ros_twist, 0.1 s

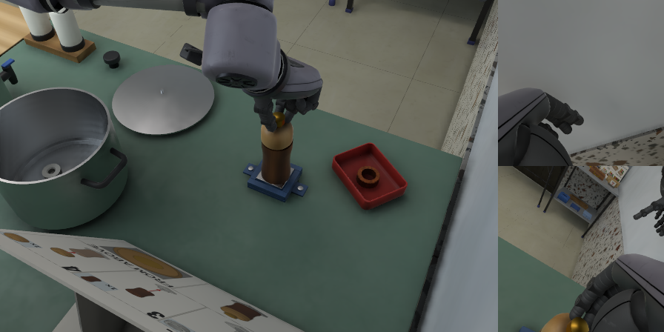R 371 -321 154, -1 0 -100, 46 89 0, 14, tips 15 33 124, 22 63 125, 5 61 125, -11 40 64, -27 38 57. L 637 -18 204, 0 0 -100, -100 0 0, 96, tips 15 12 123, 26 -105 124, 5 -106 125, -16 -106 122, -40 -102 103. Base. Camera 411 -810 644, -11 62 -78, 99 15 -2

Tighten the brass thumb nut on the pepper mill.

right_twist: {linear: {x: -0.003, y: 0.003, z: -0.002}, angular: {x: -0.03, y: -0.01, z: -1.60}}
right_gripper: {position: 0.000}
right_thumb: {thumb_x: 0.000, thumb_y: 0.000, thumb_z: 0.000}
right_index: {index_x: 0.000, index_y: 0.000, index_z: 0.000}
right_middle: {middle_x: 0.000, middle_y: 0.000, middle_z: 0.000}
right_ring: {ring_x: 0.000, ring_y: 0.001, ring_z: -0.019}
right_little: {little_x: 0.000, little_y: 0.000, little_z: 0.000}
left_twist: {linear: {x: 0.000, y: 0.000, z: 0.000}, angular: {x: 0.00, y: 0.00, z: 0.00}}
left_gripper: {position: 0.096}
left_thumb: {thumb_x: 0.000, thumb_y: 0.000, thumb_z: 0.000}
left_index: {index_x: 0.000, index_y: 0.000, index_z: 0.000}
left_middle: {middle_x: 0.000, middle_y: 0.000, middle_z: 0.000}
left_ring: {ring_x: 0.000, ring_y: 0.000, ring_z: 0.000}
left_little: {little_x: 0.000, little_y: 0.000, little_z: 0.000}
cmd_vel: {linear: {x: 0.000, y: 0.000}, angular: {z: 0.00}}
